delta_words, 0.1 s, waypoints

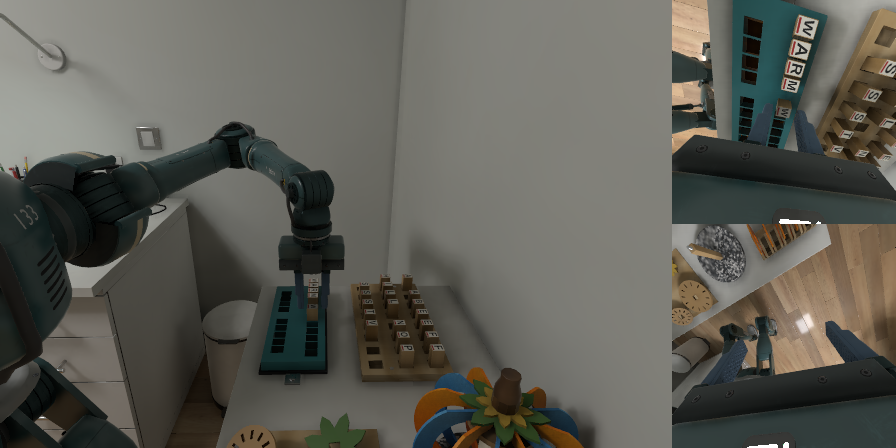R -208 142 -50, 0 100 0, -22 0 -97, 110. L -37 386 602, 1 100 -2, 100 -1 3, 32. Base. Camera 432, 0 36 93, 100 -1 0

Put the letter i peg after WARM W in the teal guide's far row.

L right 10 up 20 away 10 ccw 1 B500500500
